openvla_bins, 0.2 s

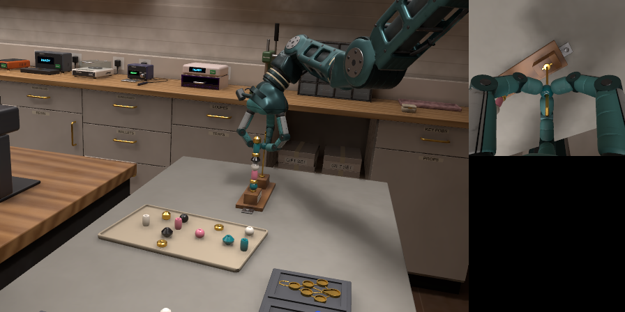R 71 -14 1137, -6 96 27, 97 -1 25, 14, tips 0 -15 135, 13 7 136, -13 8 136. Camera 1265, 6 -96 -27

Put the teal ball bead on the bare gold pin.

126 144 132 128 128 128 0 128 128 128 128 128 128 128 128 128
